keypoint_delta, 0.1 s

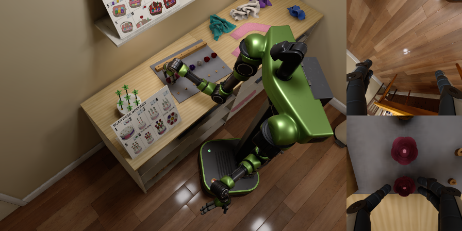R -19 1500 1087, 0 100 0, 64 0 -77, 55, tips 0 -36 145, 12 35 146, -12 35 147. L 249 1562 190, -30 88 -37, 94 33 2, 126, tips 0 75 145, 12 -74 147, -12 -74 147. Base. Camera 2367, 1 88 47, 100 -1 0

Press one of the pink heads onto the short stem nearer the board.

R500501500503500496497500503t500500500i500500500 L500500500500500500500500500 B500500500
